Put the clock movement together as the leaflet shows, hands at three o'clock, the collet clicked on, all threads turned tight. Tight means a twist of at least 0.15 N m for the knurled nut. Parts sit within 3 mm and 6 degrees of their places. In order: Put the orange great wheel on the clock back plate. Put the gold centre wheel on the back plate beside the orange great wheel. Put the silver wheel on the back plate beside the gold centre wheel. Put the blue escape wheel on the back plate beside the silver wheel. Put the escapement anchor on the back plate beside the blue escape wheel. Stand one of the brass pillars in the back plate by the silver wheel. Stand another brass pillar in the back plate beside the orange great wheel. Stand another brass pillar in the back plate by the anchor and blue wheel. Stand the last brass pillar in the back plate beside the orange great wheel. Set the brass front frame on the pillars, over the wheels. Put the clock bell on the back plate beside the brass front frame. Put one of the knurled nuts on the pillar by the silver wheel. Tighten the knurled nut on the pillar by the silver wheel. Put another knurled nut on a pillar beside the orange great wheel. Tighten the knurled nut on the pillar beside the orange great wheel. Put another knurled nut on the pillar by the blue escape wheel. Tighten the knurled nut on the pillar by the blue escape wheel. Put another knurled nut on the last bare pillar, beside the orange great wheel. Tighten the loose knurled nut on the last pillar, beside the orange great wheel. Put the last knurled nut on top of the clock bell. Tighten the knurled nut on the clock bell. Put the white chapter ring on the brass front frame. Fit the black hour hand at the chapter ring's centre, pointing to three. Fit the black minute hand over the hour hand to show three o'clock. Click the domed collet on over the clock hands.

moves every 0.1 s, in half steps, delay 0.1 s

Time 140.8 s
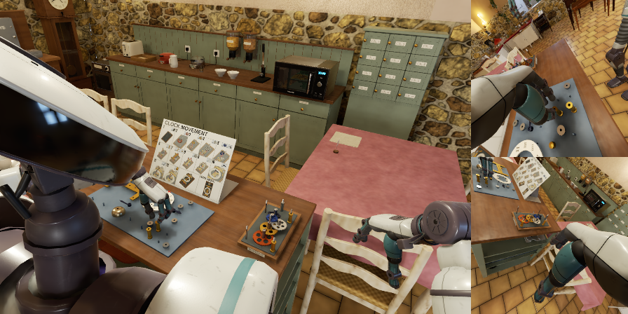C530 R593640376500600500479500598119t521486652i530630654m506630655e597647257 L429684455501600500406501533019t521462653i534423655m509423655e320618397

hold
L500502500
hold
hold
hold
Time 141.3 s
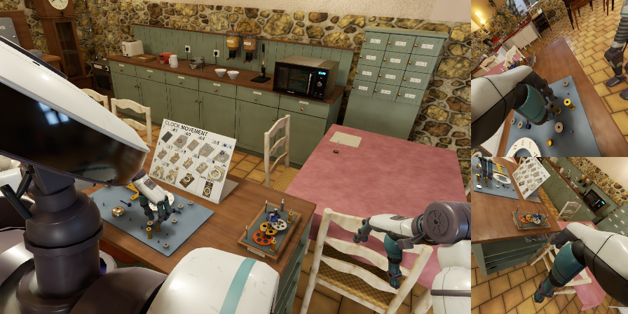C530 R593640376500600500479500598119t521486652i530630654m506630655e597647257 L428685455500600500406500533019t521462653i534423655m509423655e321619397

L502504499
L504508499502500501500
L502516499e502498501
L500518500
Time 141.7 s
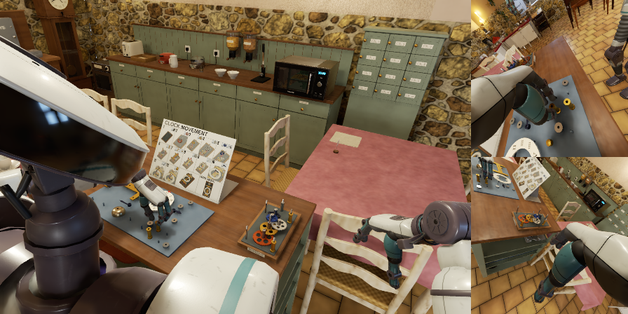C530 R593640376500600500479500598119t521486652i530630654m506630655e597647257 L429687455499600501406499533019t521462653i534423655m509423655e321619397

L500516500
L499514498
L500506500
hold
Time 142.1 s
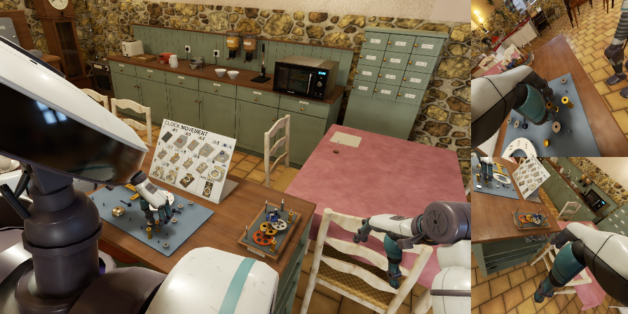C530 R593640376500600500479500598119t521486652i530630654m506630655e596647257 L429690455499600501406499533019t521462653i534423655m509423655e321619397

Lt500497500i500503500m500503500
Lt500494500i500506500m500506500
hold
Lt500495500i500506500m500506500
Li500506500m500506500
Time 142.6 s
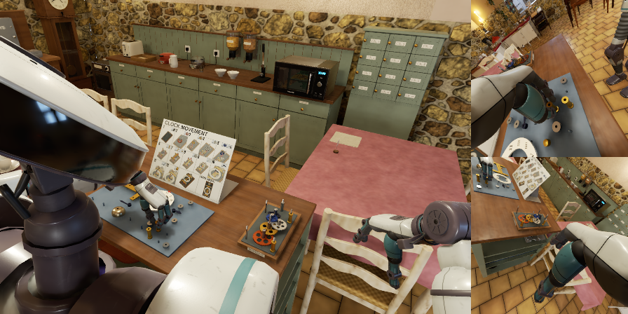C530 R593640376500600500479500598119t521486652i530630654m506630655e596647257 L429690455499600501406499533009t522457654i534428655m509428655e321619397

Lt500498499i499502499m500502499
Lt500494498i499502499m500502498
Lt501492498
Lt501492498i499504499m500503499
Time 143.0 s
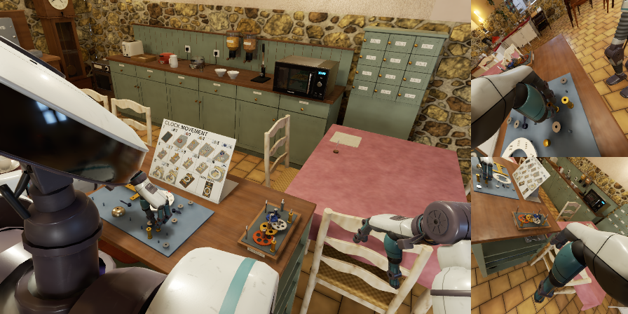C530 R593640376500600500479500598119t521486652i530630654m506630655e596647257 L429690455499600501406499533007t521457653i534429655m509430655e321619397

L500494500
L500486500m500504498
L500468500
L504450501
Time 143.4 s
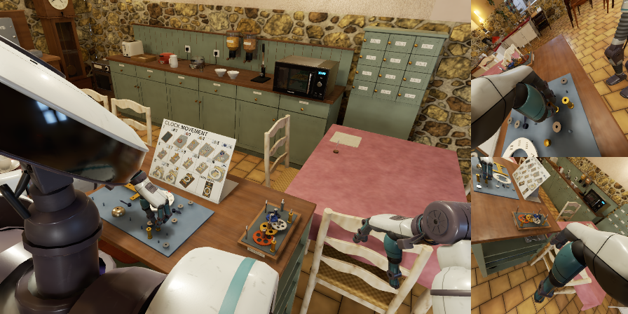C530 R593640376500600500479500598119t521486652i530630654m506630655e596647257 L429688455499600501406499533006t521456653i534429655m509430655e321619397

L522436505500496500500
L542430510498492501500
L562432515498488501500e529488534
L579436519499486498500e542490541
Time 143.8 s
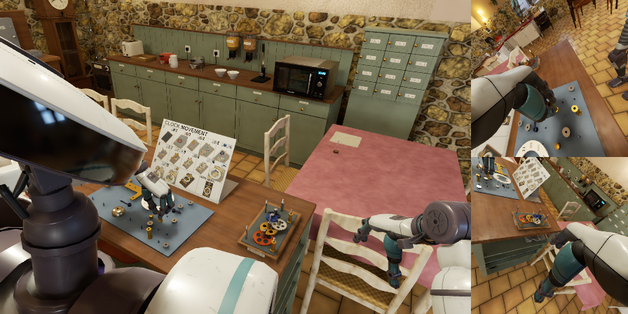C530 R593640376500600500479500598119t521486652i530630654m506630655e596647257 L433676456499600500405499530006t521456653i534429655m509430655e322616400

L590450520499484498500e550498543
L594460521500482500500
L597480522500482500500
L599492524501482498500
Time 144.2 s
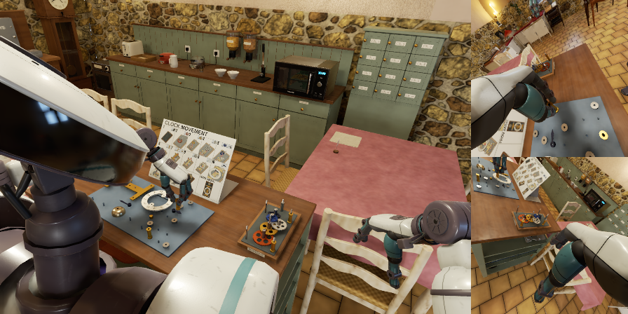C530 R593640376500600500479500598119t521486652i530630654m506630655e597647257 L451665461499600499402499519006t521456653i534429655m509430655e333615409

L601500523501482498500
L601502523501480498500e571508535
L599500524502480499500
L599500524502482499500
